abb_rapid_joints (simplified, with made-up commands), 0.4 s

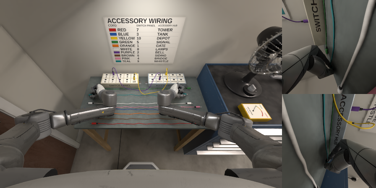R joints 33 29 -70 81 -18 -97 46, 620 -297 16, 1 -86 -50, 100 1 0, 0, tips 17 39 134, 17 61 136, 7 48 69, -11 45 61. L joints 34 36 -74 85 -13 -96 50, 613 345 15, -1 86 -51, -100 -1 0, 0, tips 17 -39 135, 18 -62 135, 7 -48 69, -11 -46 61. Torso joints 854. Base. Head 0 54. Camera 129 1 702, 58 0 -82, 0 -100 0
T_ROB_R: MoveAbsJ [32.8,29.4,-69.8,81.2,-18.0,-96.5,46.1], v10, fine, tool0;
T_ROB_R: g_MoveTo 0.0;
T_ROB_R: Set_thumb [16.6,39.0,134.3];
T_ROB_R: Set_index [17.1,61.4,135.9];
T_ROB_R: Set_middle [7.1,47.8,69.2];
T_ROB_R: Set_ring [-10.7,45.3,60.9];
T_ROB_L: MoveAbsJ [33.9,36.3,-73.9,84.8,-13.2,-95.6,50.5], v10, fine, tool0;
T_ROB_L: g_MoveTo 0.0;
T_ROB_L: Set_thumb [16.6,-39.2,135.0];
T_ROB_L: Set_index [17.7,-61.7,135.4];
T_ROB_L: Set_middle [7.3,-48.0,68.7];
T_ROB_L: Set_ring [-11.1,-45.9,60.7];
Set_torso [854.2];
Set_base [0.0,0.0,0.0];
Set_head [0.1,54.3];

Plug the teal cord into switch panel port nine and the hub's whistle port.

T_ROB_R: MoveAbsJ [30.6,33.9,-61.3,92.2,-15.0,-97.6,49.2], v150, fine, tool0;
T_ROB_R: Set_thumb [17.5,50.5,131.2];
T_ROB_R: Set_index [19.1,50.5,132.4];
T_ROB_R: Set_middle [7.1,48.7,67.6];
T_ROB_R: Set_ring [-10.7,46.3,60.3];
T_ROB_L: MoveAbsJ [33.3,34.9,-66.4,93.3,-11.1,-100.5,53.9], v150, fine, tool0;
T_ROB_L: g_MoveTo 0.6;
T_ROB_L: Set_thumb [17.6,-50.8,131.5];
T_ROB_L: Set_index [17.7,-54.9,133.5];
T_ROB_L: Set_middle [7.3,-48.8,67.7];
Set_base [0.0,-0.1,0.0];
Set_head [0.2,54.3];
